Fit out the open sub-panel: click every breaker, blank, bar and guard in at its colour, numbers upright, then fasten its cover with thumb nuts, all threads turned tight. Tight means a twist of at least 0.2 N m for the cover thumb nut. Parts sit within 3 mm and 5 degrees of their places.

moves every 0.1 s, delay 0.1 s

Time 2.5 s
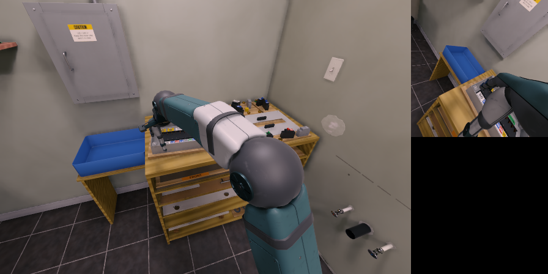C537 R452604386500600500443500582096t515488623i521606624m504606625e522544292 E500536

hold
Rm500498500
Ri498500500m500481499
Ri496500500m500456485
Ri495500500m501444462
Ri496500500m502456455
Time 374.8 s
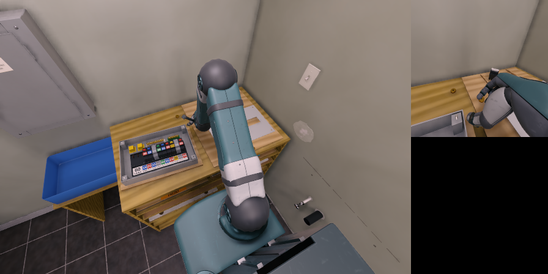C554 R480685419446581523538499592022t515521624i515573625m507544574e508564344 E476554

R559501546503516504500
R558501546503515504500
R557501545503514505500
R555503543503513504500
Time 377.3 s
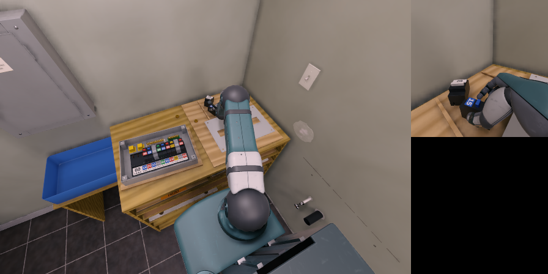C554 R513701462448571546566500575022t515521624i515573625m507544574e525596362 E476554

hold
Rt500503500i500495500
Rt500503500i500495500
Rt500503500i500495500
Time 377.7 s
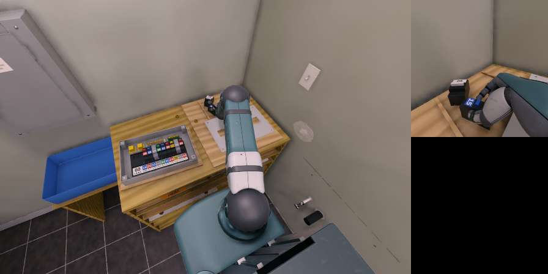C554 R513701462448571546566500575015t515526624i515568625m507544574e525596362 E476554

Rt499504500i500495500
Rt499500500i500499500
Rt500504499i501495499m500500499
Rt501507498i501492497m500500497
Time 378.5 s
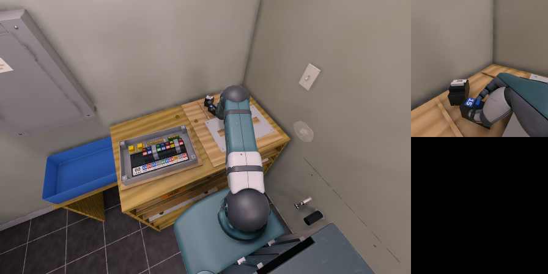C554 R513701462448571546566500575010t515528624i515563625m507544571e525596362 E476554

R500500500m500500497
R500500500499500499500
R500500501496497496500m500500497
R499500502493493491500
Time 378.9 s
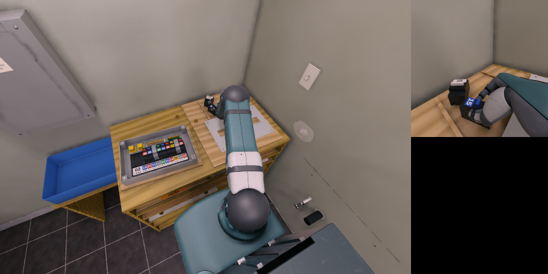C554 R513701462448572545566500575010t515528624i515563625m507544568e525596362 E476554

R498499503489487485500
R498498504486482480500m500500497
R497499504487478477500
R497499503489475477500
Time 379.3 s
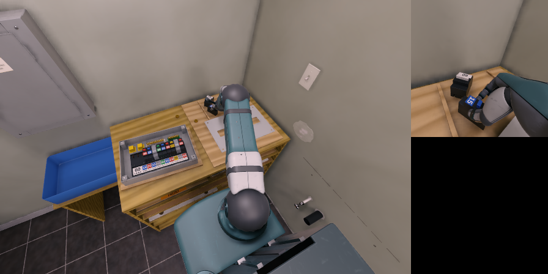C554 R513701463461589523549499587010t516528624i515563625m507544565e525594362 E476554

R496500502491474478500t499508498m500501498
R496500502494473478500
R496501502497472479500
R495501501499471479500
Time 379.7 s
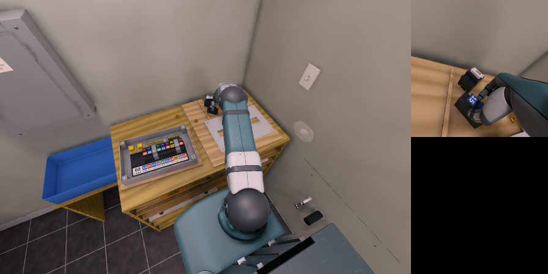C554 R513701463488599502512499599011t517528624i515563625m507545563e524597362 E476554

R495501500501471479500
R495502499503471479500
R496502498506472479500
R497502497508473479500
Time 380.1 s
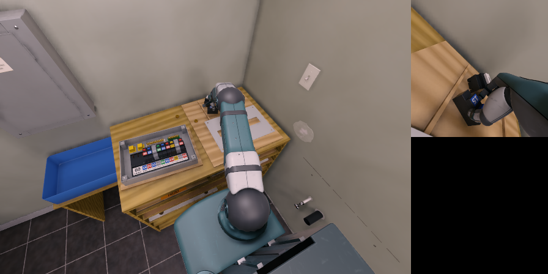C554 R512701463517598506470500595011t517528624i515563625m507545562e521598362 E476554

R497503496511474479500
R497504496513475479500
R497504496516477479500t498508499i502491498
R498504496518480480500
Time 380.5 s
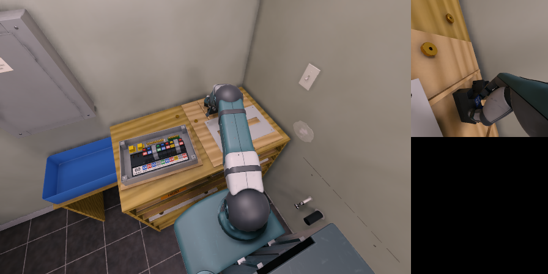C554 R512702463539586532437500577011t516528624i515564626m507545562e519595362 E476554

R499504496515485484500
R499503497511491489500
R500502498506496495500
R500502499
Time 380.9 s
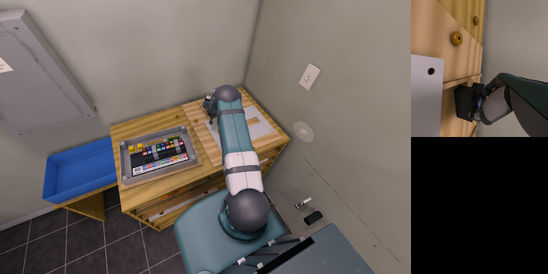C554 R512702462546569556423500564011t515528625i516564626m507545562e518595361 E476554

hold
R500501500500500500500
hold
Rt500506498i501493498
Rt500502499i500498499
Rt500499500i500501500
Rt500497500i500503500
Rt500495500i500505500
Rt500492500i500508500m500499505
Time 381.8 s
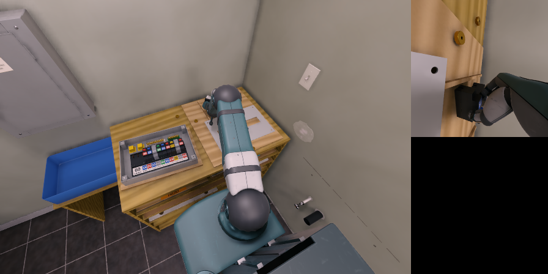C554 R512702462546568556423500563013t515527625i515566626m507545562e518595361 E476554

Rt500495500i500506500m500499506
Rt501498500i500503500m499501507
Rm499500506
Rm499500505
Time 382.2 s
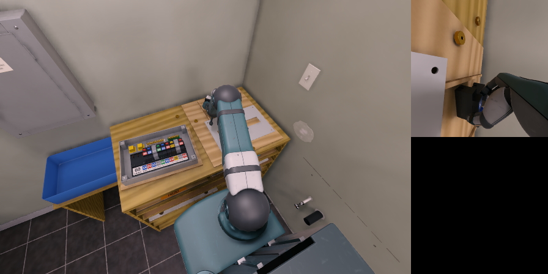C554 R512702462546568556423500564022t515521625i515572626m507544568e518595361 E476554

Rt500501500m500499504
Rm500500502
Rm500500502
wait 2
R500491500
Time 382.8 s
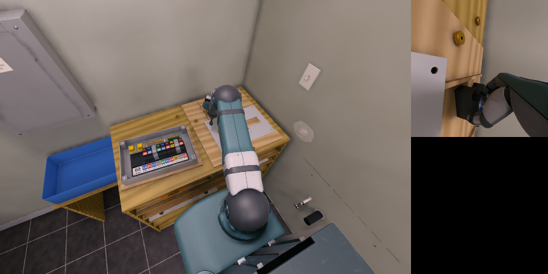C554 R512702462546568556423500564021t515522625i515572626m506544574e518595361 E476554

R500482500500501501500t500494500i500505500
R502476500499506509500t500489500i500511500
R504478499498512517500
R505484499497517524500
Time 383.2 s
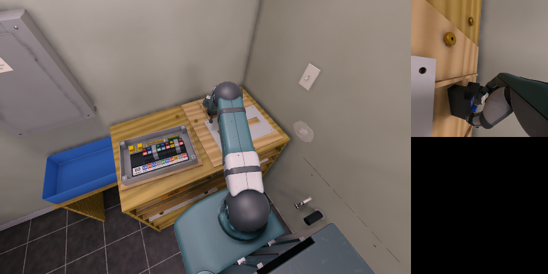C554 R512698462546569556424499565024t515520625i516575626m506544574e518590360 E476554

R506492498497520527500
R508495499497521528500
R508497498497522529500
R507498497498522529500
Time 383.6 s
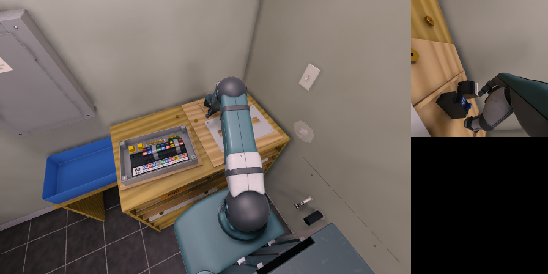C554 R514692461528587541451476584037t515511625i515583626m506544574e521586359 E476554

R508499497498522529500
R508499498498522529500
R508499497499522529500
R508499496499522528500
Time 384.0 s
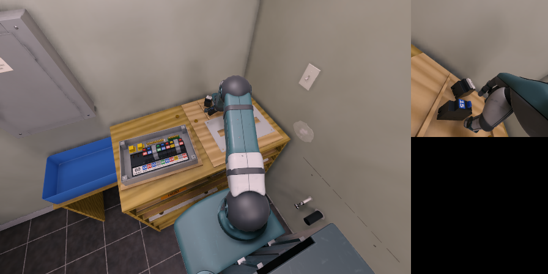C554 R516692460504594533488468594037t515511625i515583626m506544574e524584358 E476554

R508500496499521528500
R508500496499522529500
R508501495499522529500
R508501495500521529500
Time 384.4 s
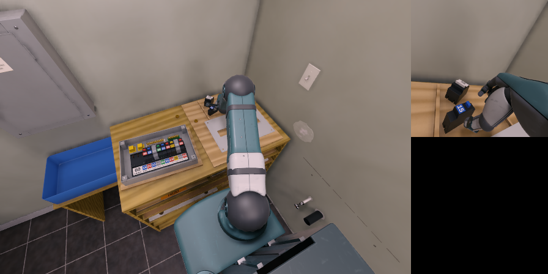C554 R518692458472589535536475590037t515511625i515583626m506544574e526584358 E476554

R507502495500520527500
R506502496500516521500
R504501498500511515500
R502500499500506508500
